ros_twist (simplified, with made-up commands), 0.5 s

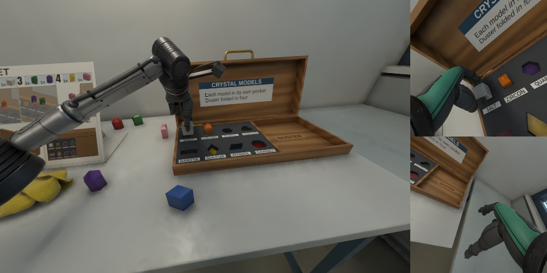R 520 -418 189, 1 0 -100, 100 1 1, 96, tips 15 -12 123, 23 106 124, 6 106 125, -10 40 66, -21 39 60. L 704 117 68, 0 1 -100, -98 -22 0, 31, tips 15 -24 124, 24 -70 125, 6 -70 125, -10 -43 55, -22 -42 51. Base. Head 6 5. Camera 294 10 266, 85 10 -51, 9 -99 -5

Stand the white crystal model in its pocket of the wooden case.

right_twist: {linear: {x: 0.000, y: 0.000, z: 0.000}, angular: {x: 0.00, y: 0.00, z: 0.00}}
right_gripper: {position: 0.096}
right_thumb: {thumb_x: 0.000, thumb_y: 0.000, thumb_z: 0.000}
right_index: {index_x: 0.000, index_y: 0.000, index_z: 0.000}
right_middle: {middle_x: 0.000, middle_y: 0.000, middle_z: 0.000}
right_ring: {ring_x: 0.000, ring_y: 0.000, ring_z: 0.000}
right_little: {little_x: 0.000, little_y: 0.000, little_z: 0.000}
left_twist: {linear: {x: 0.001, y: 0.000, z: -0.023}, angular: {x: 0.00, y: 0.00, z: 0.01}}
left_gripper: {position: 0.016}
left_thumb: {thumb_x: 0.000, thumb_y: 0.000, thumb_z: 0.000}
left_index: {index_x: 0.000, index_y: 0.000, index_z: 0.000}
left_middle: {middle_x: 0.000, middle_y: 0.000, middle_z: 0.000}
left_ring: {ring_x: 0.000, ring_y: 0.000, ring_z: 0.000}
left_little: {little_x: 0.000, little_y: 0.000, little_z: 0.000}
cmd_vel: {linear: {x: 0.000, y: 0.000}, angular: {z: 0.000}}
head: {pan: 0.00, tilt: 0.00}
